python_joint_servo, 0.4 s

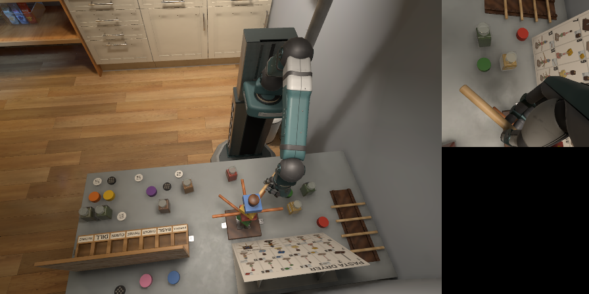R joints 9 29 93 61 -54, 525 -92 252, -46 -42 -78, 53 57 -62, 7, tips 14 36 124, 21 57 125, 4 58 125. Torso joints 696. Base. Camera 849 -337 1115, -51 8 -86, 10 99 3
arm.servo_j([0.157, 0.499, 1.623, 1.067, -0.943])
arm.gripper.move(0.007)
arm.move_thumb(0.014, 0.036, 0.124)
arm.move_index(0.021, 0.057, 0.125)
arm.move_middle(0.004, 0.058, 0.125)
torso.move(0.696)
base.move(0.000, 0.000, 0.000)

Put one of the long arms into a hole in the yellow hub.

arm.servo_j([0.164, 0.500, 1.626, 1.046, -0.988])
arm.gripper.move(0.000)
arm.move_thumb(0.016, 0.053, 0.118)
arm.move_index(0.020, 0.047, 0.121)
arm.move_middle(0.004, 0.054, 0.123)
